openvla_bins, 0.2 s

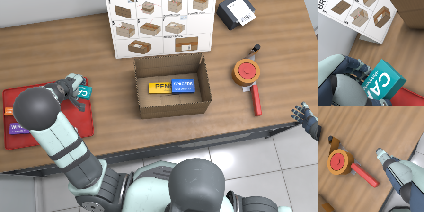R 442 16 1034, -81 -36 46, 53 -13 84, 24, tips 46 87 62, 22 120 82, 4 127 88, -15 121 82. L -289 -54 1090, -5 36 93, -26 89 -36, 41, tips 13 -13 105, 18 -66 105, 3 -66 105, -11 -65 102. Base. Camera 1222, 1 -26 -97

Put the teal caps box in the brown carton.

128 128 128 128 128 128 77 128 128 128 128 128 128 128 128 128 128 128 128 170 109 116 127 124 115 83 128 128 128 128 128 128 128 128 128 128 128 128 128 128 128
